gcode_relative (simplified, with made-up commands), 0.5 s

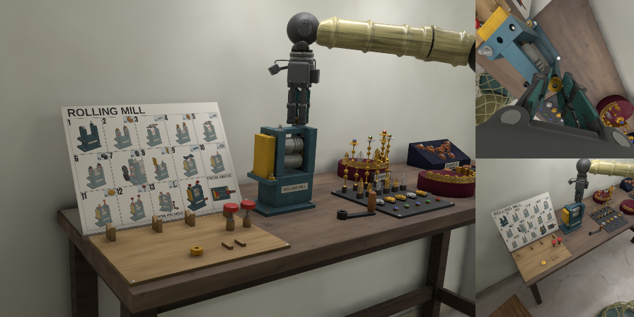R 730 -542 228, -1 0 -100, 7 -100 0, 22. Base. Camera 369 740 400, 37 -90 -22, -92 -39 4

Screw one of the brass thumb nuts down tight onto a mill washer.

G91 G1 X0.0 Y0.7 Z0.1 A0.0 B-0.2 C-24.6 S0.0
